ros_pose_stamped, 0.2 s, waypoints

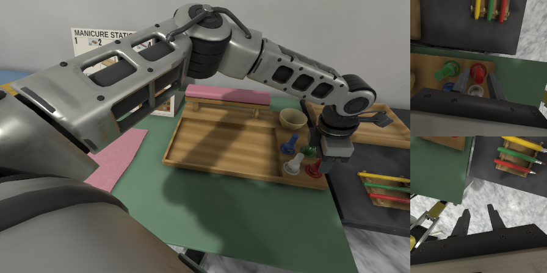R 370 -269 942, 0 1 -100, 75 -66 -1, 40. L 487 -102 855, 7 -24 -97, -97 -26 -1, 40. Base. Head 31 48. Camera 108 41 1233, 58 35 -74, 52 -86 0
right_pose: {position: {x: 0.3701, y: -0.2693, z: 0.9417}, orientation: {x: -0.910, y: -0.414, z: 0.001, w: 0.004}}
right_gripper: {position: 0.0400}
left_pose: {position: {x: 0.4868, y: -0.1016, z: 0.8547}, orientation: {x: 0.787, y: -0.604, z: 0.105, w: 0.075}}
left_gripper: {position: 0.0399}
base: {forward: 0.0000, left: 0.0000, turn_left: 0.000}
head: {pan: 0.544, tilt: 0.834}

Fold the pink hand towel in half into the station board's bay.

left_pose: {position: {x: 0.4859, y: -0.1021, z: 0.8567}, orientation: {x: 0.787, y: -0.604, z: 0.105, w: 0.075}}
